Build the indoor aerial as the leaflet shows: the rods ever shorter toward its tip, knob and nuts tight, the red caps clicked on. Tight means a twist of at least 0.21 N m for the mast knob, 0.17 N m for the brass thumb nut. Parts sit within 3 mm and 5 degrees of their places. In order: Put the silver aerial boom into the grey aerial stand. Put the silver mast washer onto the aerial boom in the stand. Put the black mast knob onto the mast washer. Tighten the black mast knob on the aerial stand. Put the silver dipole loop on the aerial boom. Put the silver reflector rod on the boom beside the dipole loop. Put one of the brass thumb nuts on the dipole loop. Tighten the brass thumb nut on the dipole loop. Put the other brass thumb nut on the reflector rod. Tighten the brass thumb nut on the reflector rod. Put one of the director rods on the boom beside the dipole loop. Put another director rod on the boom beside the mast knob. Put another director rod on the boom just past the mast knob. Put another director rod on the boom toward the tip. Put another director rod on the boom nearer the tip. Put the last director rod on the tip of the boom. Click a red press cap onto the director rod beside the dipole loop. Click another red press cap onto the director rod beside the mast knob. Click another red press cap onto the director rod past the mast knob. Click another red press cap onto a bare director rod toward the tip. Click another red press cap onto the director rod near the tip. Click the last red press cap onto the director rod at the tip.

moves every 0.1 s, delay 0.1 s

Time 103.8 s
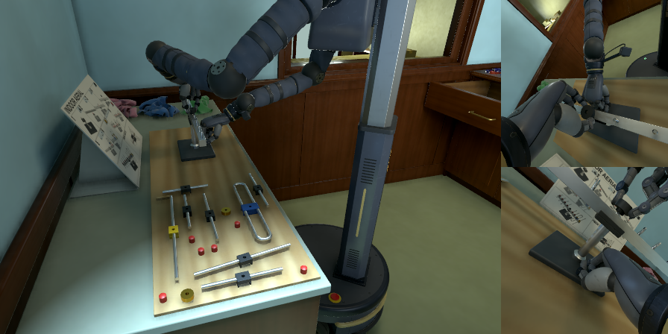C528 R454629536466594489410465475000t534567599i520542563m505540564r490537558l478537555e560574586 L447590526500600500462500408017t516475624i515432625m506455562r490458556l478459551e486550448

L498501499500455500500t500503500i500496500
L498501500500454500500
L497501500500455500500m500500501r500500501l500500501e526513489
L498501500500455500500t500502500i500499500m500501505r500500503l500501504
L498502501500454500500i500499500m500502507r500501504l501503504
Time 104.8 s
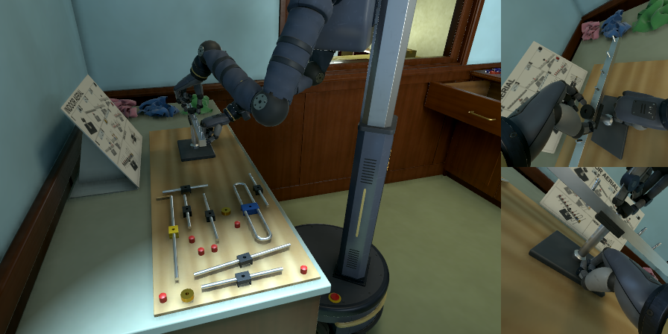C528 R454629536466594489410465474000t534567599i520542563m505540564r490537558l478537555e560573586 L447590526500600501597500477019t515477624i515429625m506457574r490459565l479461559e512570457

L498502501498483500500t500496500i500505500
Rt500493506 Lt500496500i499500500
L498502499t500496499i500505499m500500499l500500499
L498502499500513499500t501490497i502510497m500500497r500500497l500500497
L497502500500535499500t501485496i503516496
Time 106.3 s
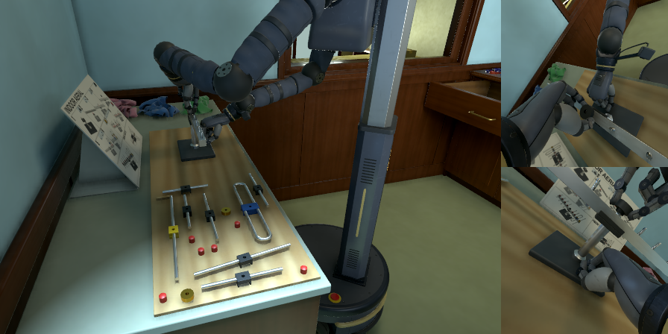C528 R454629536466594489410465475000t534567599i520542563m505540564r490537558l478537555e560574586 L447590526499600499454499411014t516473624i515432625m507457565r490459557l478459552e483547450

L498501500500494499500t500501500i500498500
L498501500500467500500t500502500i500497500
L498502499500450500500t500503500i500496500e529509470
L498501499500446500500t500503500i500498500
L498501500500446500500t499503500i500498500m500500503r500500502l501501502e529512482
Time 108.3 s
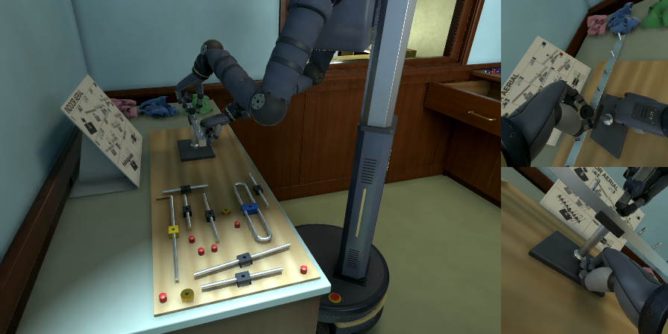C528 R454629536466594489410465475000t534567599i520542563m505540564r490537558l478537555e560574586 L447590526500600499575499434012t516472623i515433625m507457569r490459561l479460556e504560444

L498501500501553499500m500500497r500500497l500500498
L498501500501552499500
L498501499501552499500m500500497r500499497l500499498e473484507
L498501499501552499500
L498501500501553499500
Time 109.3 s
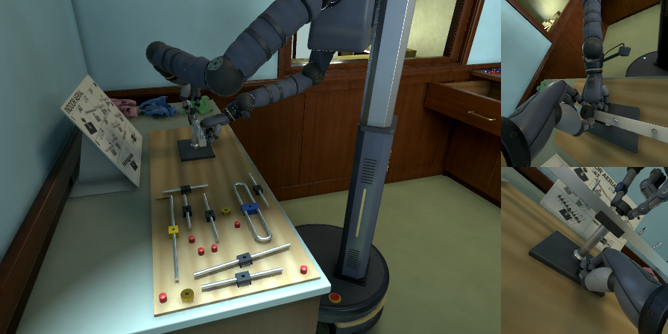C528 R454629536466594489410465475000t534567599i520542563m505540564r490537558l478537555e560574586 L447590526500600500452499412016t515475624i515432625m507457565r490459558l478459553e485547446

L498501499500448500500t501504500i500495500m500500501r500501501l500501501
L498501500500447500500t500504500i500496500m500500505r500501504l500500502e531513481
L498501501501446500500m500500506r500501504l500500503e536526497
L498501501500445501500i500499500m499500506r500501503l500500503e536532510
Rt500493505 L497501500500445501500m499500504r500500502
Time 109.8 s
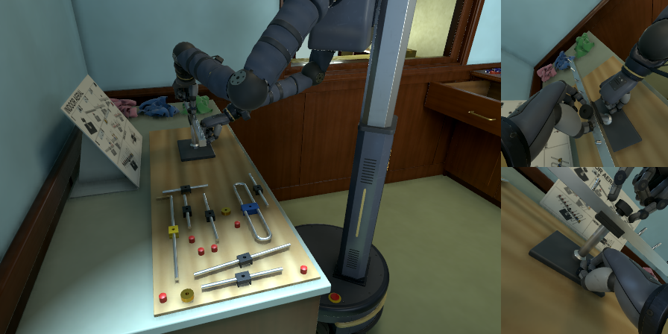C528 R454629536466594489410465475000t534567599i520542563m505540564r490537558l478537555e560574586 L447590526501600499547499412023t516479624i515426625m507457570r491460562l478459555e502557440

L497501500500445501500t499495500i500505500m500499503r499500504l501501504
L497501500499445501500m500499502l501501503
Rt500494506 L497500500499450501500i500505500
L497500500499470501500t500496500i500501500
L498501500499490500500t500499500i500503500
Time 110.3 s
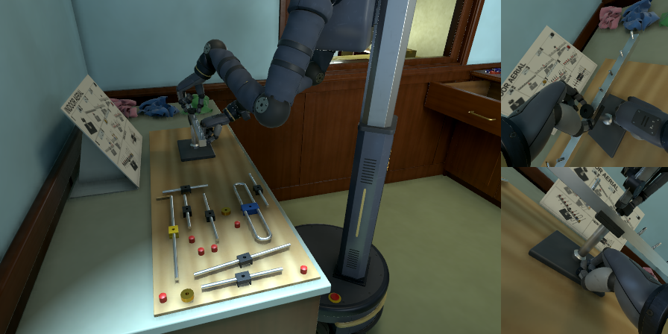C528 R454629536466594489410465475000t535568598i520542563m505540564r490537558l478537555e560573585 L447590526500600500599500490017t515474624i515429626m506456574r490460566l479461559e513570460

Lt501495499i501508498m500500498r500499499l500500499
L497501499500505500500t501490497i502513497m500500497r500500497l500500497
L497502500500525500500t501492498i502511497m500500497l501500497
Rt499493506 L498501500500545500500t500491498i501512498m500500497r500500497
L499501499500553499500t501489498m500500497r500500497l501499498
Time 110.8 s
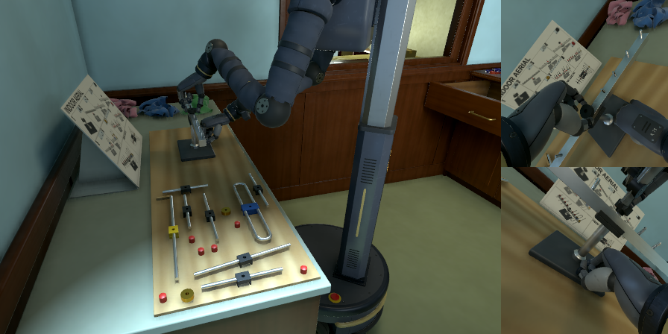C528 R454629536466594489410465475000t534568599i520542563m505540564r490537558l478537555e560573585 L447590526500600499590500457014t515473624i515431625m506456571r490460563l479461557e509566450

L499501500501554499500t501488497i501513497m500500497l500500498
L498501500501555499500t501487497i502516496m500500497r500500497l500500498
L498501500501555499500t501487496m500500497r500499497l500500498e470473489
L498501500501554499500m500500497l500499498
L499501500501554499500m500500497r500499498l500499498
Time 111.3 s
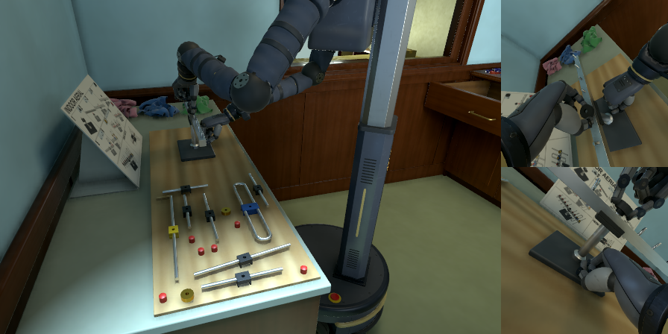C528 R454629536466594489410465475000t534567599i520542563m505540564r490537558l478537555e560574586 L447590526499600499519499402013t515472624i514432625m506456566r490460559l478460554e493550440

L499501500501554498500
Rt499494506 L499501500501550498500t502491498i502511498
L499501501501530499500t501497499i501503499m500500501
L499501500500505500500t501500500i500498500r500500501l500500501
L499501499499476500500t500501500i500496500
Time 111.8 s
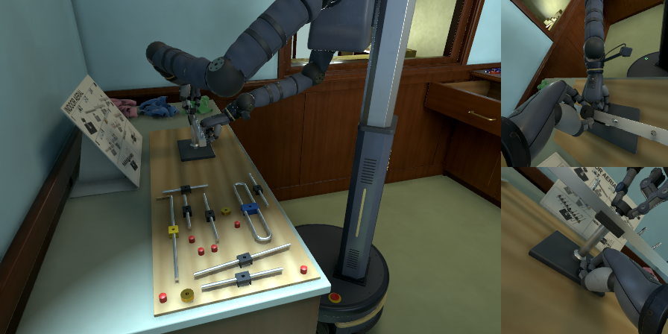C528 R454629536466594489410465475000t534567599i520542563m505540564r490537558l478537555e560574586 L447590526500600500445500416015t514474624i515432625m506456564r490459558l478459552e482547450

L499501499499455500500t500502500i499496500e526508472
L498501500500447501500t500504500i500495500m500500501
L497501500500447501500t500505500i500497500m500500505r500500503l501502503
L498501500501448501500t501504500m500500506r500500504l501501504e528514487
Rt499493506 L498501501501447501500m500500506l500500503
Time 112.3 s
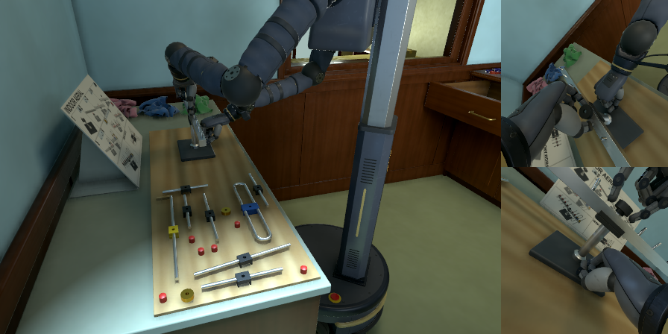C528 R454629536466594489410465475000t534567599i520542563m505540564r490537558l478537555e560574586 L447590526501600498525498403022t514479624i515426625m506456568r490459560l478460555e497552438

L497500501501446501500m500500504r500500502l500500503
Rt499492507 L496499501500445501500t500497500i500504500m500500503r500500504l500501503e527534531
L497500501500445501500t500496500i500505500
L497500500500447501500i500505500
Rt499493506 L497500500499465501500t500497500i500506500
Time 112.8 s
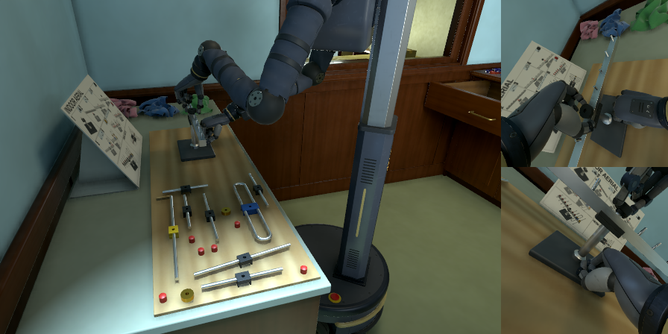C528 R454629536466594489410465475000t534567599i520542563m505540564r490537558l478537555e560574585 L447590526501600501595499470019t515477624i515429626m507457574r490460566l478461559e510568455

L498500500499486501500t500497501i500501500
Rt499493506 Lt500497500
Lt500501500i501504499
L497501499500503500500t500497499i501509498r500500499l501500499
L497501500500521500500t500495499i501511498m500500497r500500497l501500497
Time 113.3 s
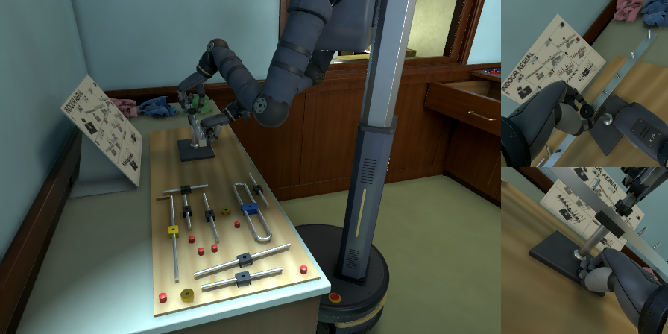C528 R454629536466594489410465475000t534567599i520542563m505540564r490537558l478537555e560574585 L447590526500600500600500491016t515474624i515430626m507456574r490459566l478461559e511570458

L498501499500542500500t500493499i501512498
L499501499500552499500t500492498i501511498m500500497r500500497l501500497
L499501499501554499500t500491498i502513497m500500497r500500497l501499497
L499501499501554499500t500490497i502515496m500500497
L498501499501553499500t500488497i503517495m500500497r500500497l500500498
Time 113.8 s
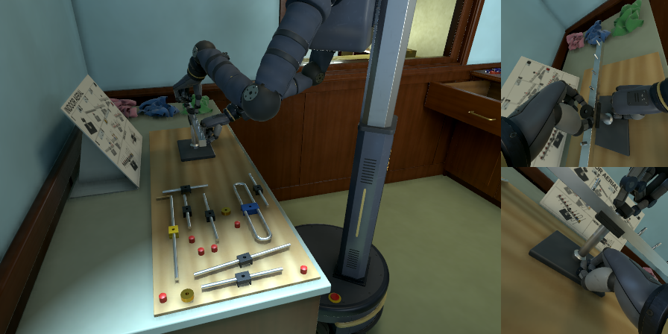C528 R454629536466594489410465475000t534567599i520542563m505540564r490537558l478537555e560574586 L447590526500600499560499420013t516472624i515432626m507456569r490460561l479461555e499554439

L498501500501552499500m500500497l500500498e473479500
L498501500501552499500m500500497r500499497l500500498
L499501499501553498500m500500497l500499498
L499500500501553498500t500489497i502514496
L498500500501538499500t501495499i501507499m500499500l500500501
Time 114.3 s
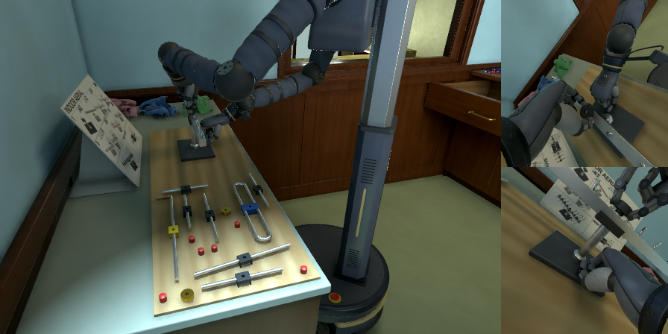C528 R454629536466594489410465475000t534567599i520542563m505540564r490537558l478537555e560574586 L447590526500600499466499406013t514472624i515433625m507456565r490459558l479460552e484546447

L498500500501516500500t501500500i500499500m500500502r500501501
L498500499500487500500t500501500i500498500
L498501499499461500500t500502500i500497500
L498501499500449501500t500503500i500496500
L498501500501447501500t500505500i500495500m500500503r500500502l500500502e530510475
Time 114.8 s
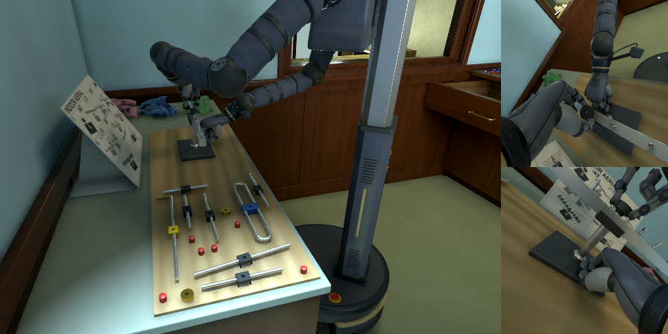C528 R454629536466594489410465475000t534567599i520542563m505540564r490537558l478537555e560574586 L447590526500600499479499402018t515476624i515430626m507456566r491460559l479460553e489547441

L498501500501448500500t500504500m500500505r500500504l501502503e534522490
L498501501500448500500i500498500m500500506r500501504e534528502
L497501501500447501500r500500502l501501502
L497501500500446501500m499500503r500500502l500500502
L497501500500445501500t500495500i500506500r499499504l500499503
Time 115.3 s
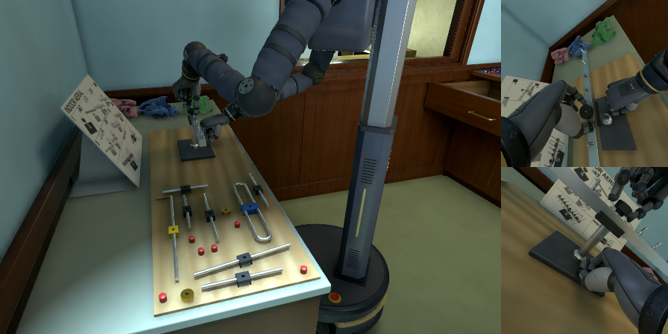C528 R454629536466594489410465475000t534567599i520542563m505540564r490537558l478537555e560574585 L447590526501600500577499436024t515480624i515426626m507456573r491460563l479462557e505561443

L496500500499444501500
L497500500499457501500i500506500m500500501l500499502
L498500500499479501500t500496500i500501499
Lt500501500i500502499
Lt500497499i500507498m500500499r500500499l500500499
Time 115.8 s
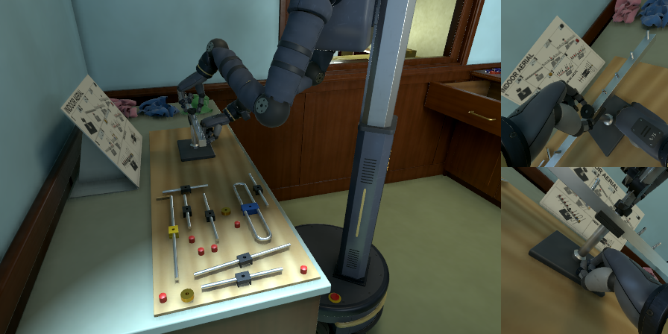C528 R454629536466594489410465475000t534567599i520542563m505540564r490537558l478537555e560574585 L447590526500600500600500492016t515474624i515430625m506457574r490459566l479461560e512570459

L498502500500513500500t501492498i501512498m500500497r500500497l500500497
L498502501500535499500t501490498i502512498l501500497
L498502500500549499500i502511498m500500497r500500497
L498502500500554499500t501490498i502513497m500500497r500500497l501499497
L499502500500554499500t501489497i501514496m500500497
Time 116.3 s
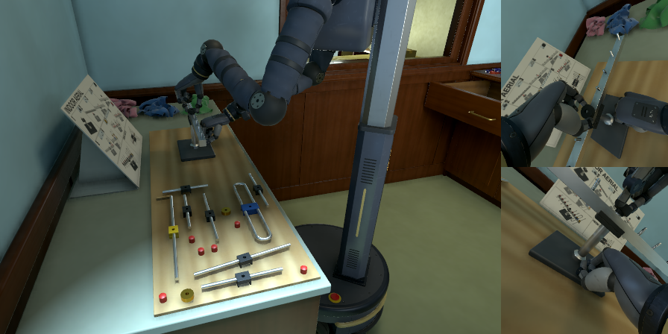C528 R454629536466594489410465475000t534567599i520542563m505540564r490537558l478537555e560574585 L447590526500600499581500441014t515473624i515432625m506457571r490459563l479461557e504560443

L499502500501553499500t501487497i502515496m500500497r500500497l500500498e473470480
L499501500501553499500m500500497r500499497l500500498
L499501500501553498500t502488497m500500497l500500498
L499502500501554498500m500500497r500499497l500499498e472490522
L499501500500555499500
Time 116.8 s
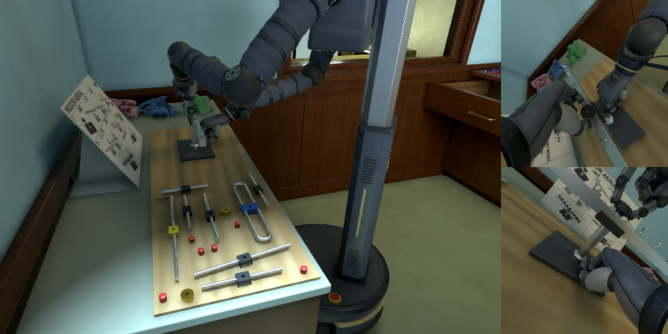C528 R454629536466594489410465475000t534567599i520542563m505540564r490537558l478537555e560574585 L446590526499600499492499400013t514472624i515432625m506457566r490459559l479460553e488548442

L499501500500545499500t501493498i501508498r500500499
L499501499500523499500t500499500i500501500m500500501r500500501l500501501
L499501499500496500500t500501500i500498500m500500502
L499501499500468500500t500502500i500497500r500500501
L498502499500451500500t500503500i500496500
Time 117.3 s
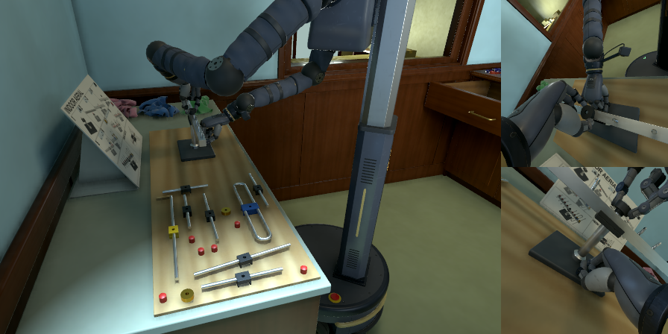C528 R454629536466594489410465475000t534567599i520542563m505540564r490537558l478537555e560574585 L447590526500600499455499411016t514475624i515431625m506457566r490459558l478460553e485547446

L498501499500447500500i500496500
L497500500501447501500t500503500m500500501r500500501l501500501e528510480
L497500501501447501500t501502500
L497500501500447501500t501502500m500500502r500500502l500500502
L497500501500447501500m500500504l500501502e527532520
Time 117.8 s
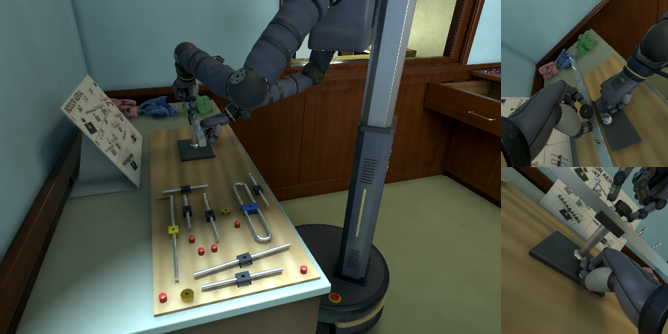C528 R454629536466594489410465475000t534567599i520542563m505540564r490537558l478537555e560574585 L447590526501600499550499413022t514479624i515427625m506457567r490459560l479460554e499554438

L497500501500446502500t501495500i500504500m500500507r500501506l500501506
L497500500500444502500t501495500
L497500500500451501500i500504500
L498500500500472501500t500497500i500504500
L497500500499491501500t500499500i500502500l501499500
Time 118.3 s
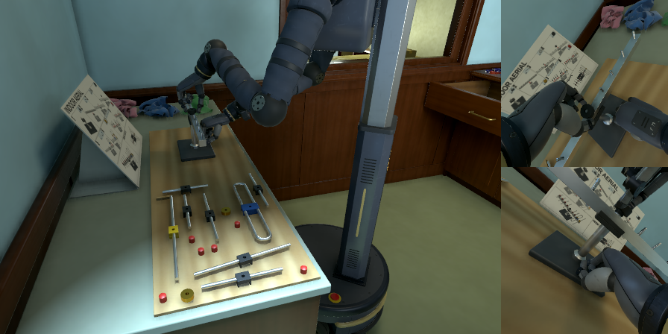C528 R454629536466594489410465475000t534567599i520542563m505540564r490537558l478537555e560574585 L447590526500600501599500488017t515474624i515429625m506457574r490460566l478461560e510569457

Lt500495499i501507499m500500499r500500499l501499498
Lt501491498i502511498m500500497r500500497l501500497
Ll501500497
Lt500494499i500507499m500500497r500500497l500500497
L498501499500516499500m500500497r500500497
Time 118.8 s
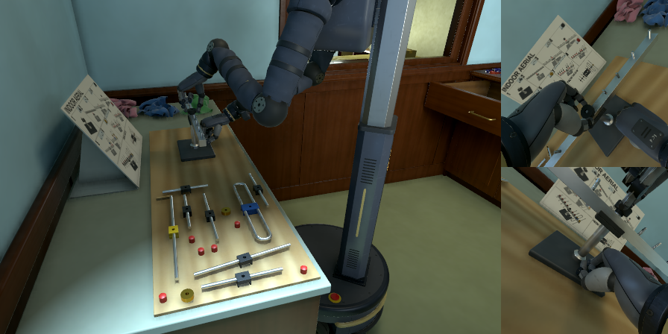C528 R454629536466594489410465475000t534567599i520542563m505540564r490537558l478537555e560574585 L447590526499600500600501491014t515473624i516431626m506457571r490460563l479461557e510569458

L498502499500539499500t501494499m500500497r500500497l500500498
L498502499500552499500t501493499i501508498m500500497r500500497l500499498
L498501499501554499500t500492498i502509498m500500497l501499498
L498501500501554499500t499491498i502511497m500500497r500499498l500499498
L498501500501553499500t499489497i502513496m500500497r500499498l500499498
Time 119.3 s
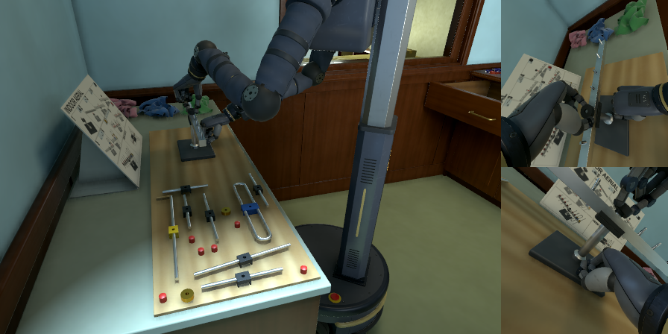C528 R454629536466594489410465475000t534567599i520542563m505540564r490537558l478537555e560574586 L447590526500600498564499423013t516472624i515431626m507457566r490460559l479460553e499554438

L498501500501552499500t500488497i502515496m500499498
L499501500501552499500t500487496m500499498r499499498l500499499
Rt499492506 L499501500501553499500l500499499e475493523
L499501500501554498500m500499499r500499499
L499500501501542498500t500494498i501508498
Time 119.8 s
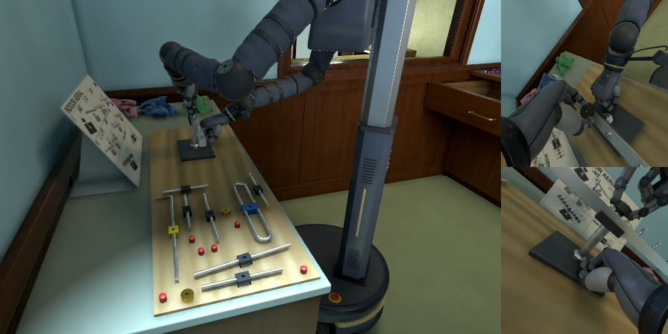C528 R454629536466594489410465475000t534567599i520542563m505540564r490537558l478537555e560574585 L447590526499600499460499409013t515472624i515432625m507455563r490458556l478458551e484546446

Rt499492508 L499501501500520499500t501500500i500499500m500500501r500501501l500501501
L499501501500495499500t501500500i500498500r500501501
L499501500500472500500t500501500i500496500
Rt499493506 L499502500500459500500t501502500i500495500
L498502500500454500500t501502500
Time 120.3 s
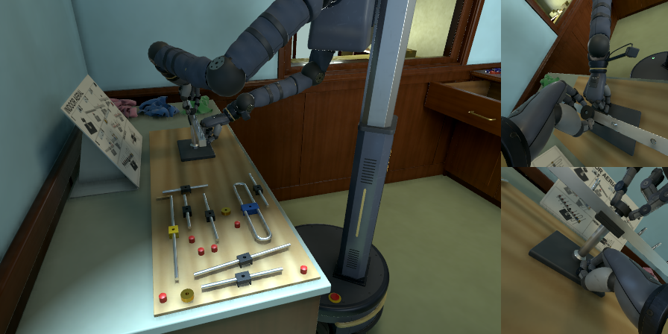C528 R454629536466594489410465475000t534567600i520542563m505540564r490537558l478537555e560574585 L447590526501600499477499403019t515476624i515429625m507455564r490459557l478459552e487546443

L497501500500453500500t501502500i500498500
L498501500500454501500t500503500m500501504r500500502l501501502
L498501500500455501500t500503500m500501507r500499504l501502503e523516495
L498501500500455501500m500501507r500500505l501502503
L498501501500454501500m500500505l500501505
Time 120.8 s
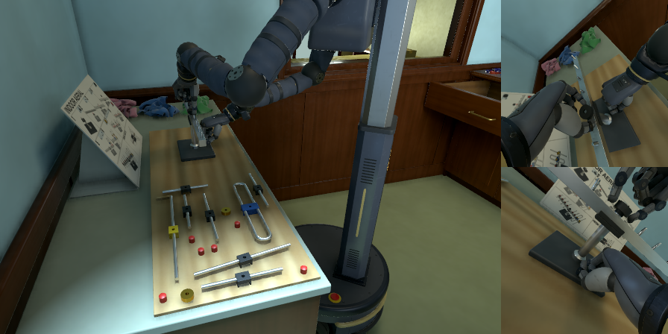C528 R454629536466594489410465475000t534567599i520542563m505540564r490537558l478537555e560574585 L447591526501600499560499420023t515479624i515427625m507457570r490459561l479461555e499553437

L497500501500454501500m500500503
L497501500499454501500t500495500i501504500m500500503r500501504l500500503
Rt499492506 L497501500499454500500i500504500
L498501500499464500500i500504500
L498501500499483500500t500497500i500499500
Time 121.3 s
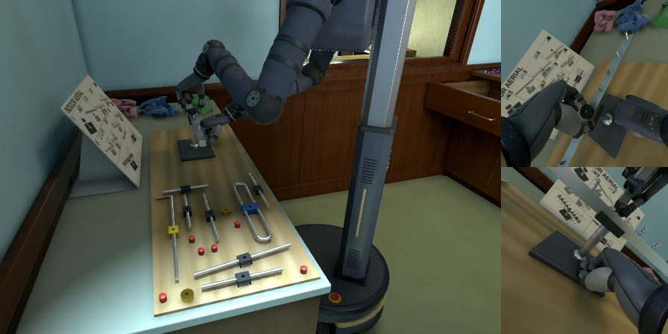C528 R454629536466594489410465475000t534567599i520542563m505540564r490537558l478537555e560574585 L447590526501600501599499483017t515475624i515429625m507457574r490460566l478461559e508567455

Lt499500500i500499500
Lt500497499i501505499m500500499r500500499
Rt499493506 L498502500499512500500t500492498i501511498m500500497r500500498l501499498
Rt499492507 L498502500500534500500t500498500i500499500m499500500r499500500l500500501
L498501500500550499500t500498500i500502500l500500501
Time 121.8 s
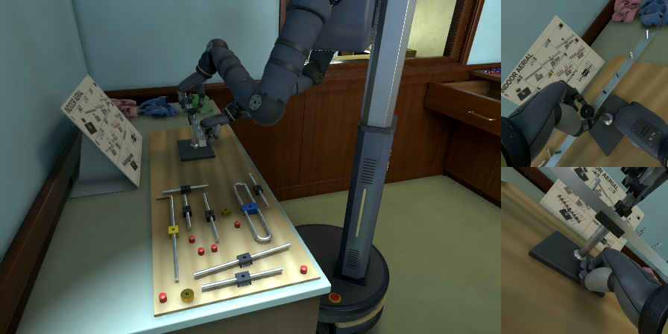C528 R454629536466594489410465475000t534567599i520542563m505540564r490537558l478537555e560574585 L447590526500600499595500468014t515473624i515431625m506457573r490460565l479461558e506564450

L498501500501554499500t501492498i501508498m500500499r500499499l500500499
Rt499493506 L498501500501553499500t501487496i502516496m500500497r500500497
L497501499501552499500i502514497l501499497
L496500500502550499500t499487497m500500497r500500497l501499497
Rt499492507 L496500500502549499500m500500497r500500497
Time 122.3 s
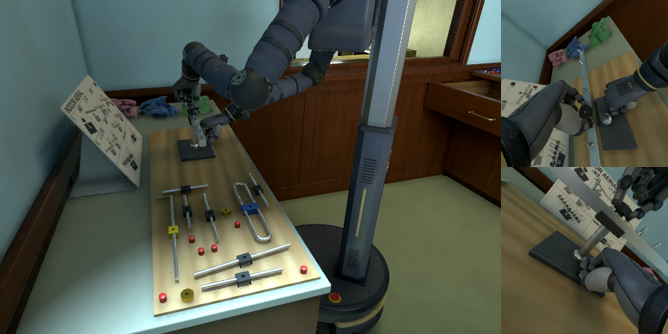C528 R454629536466594489410465475000t534567599i520542563m505540564r490537558l478537555e560574585 L447591526500600498534498406013t517472623i516432625m506457571r490460563l479460557e492547436

L497500500501550499500t499486496m500500497l500500498
L497501501501552499500m500500497r500499497l500500498
R501515503t499493506 L497500501501549499500t499490498i501509498r500500498
L498500502501530499500t500497500i500502500m500500501r500500501l500500501
L498500502501506499500t500501500i500499500
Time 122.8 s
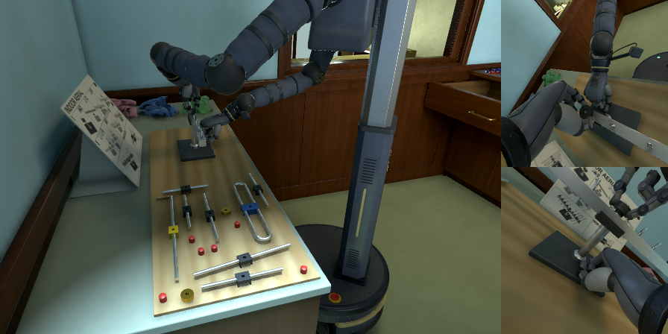C528 R454629536466594489410465475000t534567599i520542563m505540564r490537558l478537555e560574585 L447590526500600499448499415013t517473624i516432625m506457566r490460559l479460553e481543448

L498501501500477500500t500501500i500497500
L498502500499455500500t499502499i500496500
L499501500500448500500i500496500
L499501501501448500500t500503500m500500501e533519484
L498501501500448500500t499503500m500500503r500500502l500500502e538532498
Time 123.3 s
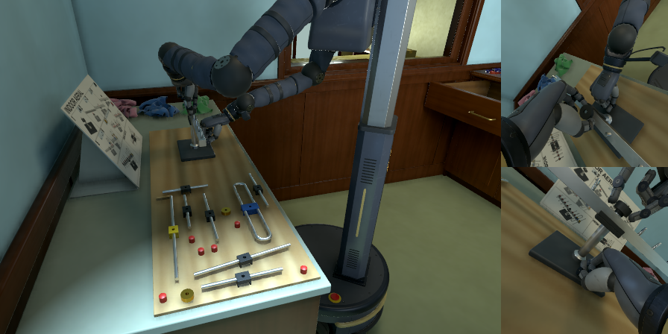C528 R454629536466594489410465475000t534567599i520542563m505540564r490537558l478537555e560574585 L447590526500600499507499400019t517476624i516428625m506457568r490460561l478460555e492547437

L497502500500448500500t499503500i499499500m500500504r500500503
L497501500500447501500m500500504r500499503e529531517
L497501500499445501500t499497500i499502500m500499503r500500503l501501503
L497501500499445500500i500504500
L497501501499447500500i500504500r500500502
